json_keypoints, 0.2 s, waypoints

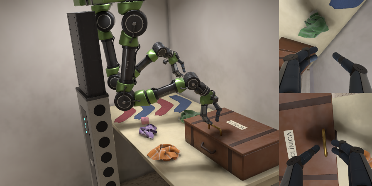R 388 -392 211, 5 -26 -96, -100 0 -5, 30, tips 0 -24 145, 12 23 147, -12 23 147. L 522 85 344, 42 -19 -89, 82 49 29, 38, tips 0 27 144, 12 -28 145, -12 -28 145. Base. Camera -450 -1434 815, 38 87 -31, 90 -42 -9
{"right": {"points": [382.2, -360.6, 326.6, 412.7, -392.1, 212.2, 363.0, -391.9, 209.7], "thumb": [0.0, -23.8, 145.5], "index": [11.5, 23.1, 146.5], "middle": [-11.5, 23.1, 146.5]}, "left": {"points": [471.9, 107.4, 450.2, 546.3, 99.1, 352.0, 498.4, 70.5, 335.4], "thumb": [0.0, 27.0, 143.8], "index": [11.5, -28.3, 145.4], "middle": [-11.5, -28.3, 145.4]}, "base": [0.0, 0.0, 0.000]}

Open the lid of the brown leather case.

{"right": {"points": [383.2, -363.6, 318.4, 414.1, -395.2, 204.1, 363.8, -395.0, 201.5], "thumb": [0.0, -24.3, 145.5], "index": [11.5, 23.4, 146.6], "middle": [-11.5, 23.4, 146.6]}, "left": {"points": [461.7, 68.2, 464.4, 546.8, 48.6, 374.9, 486.8, 22.5, 350.8], "thumb": [0.0, 34.0, 145.4], "index": [11.5, -32.4, 146.6], "middle": [-11.5, -32.4, 146.6]}}
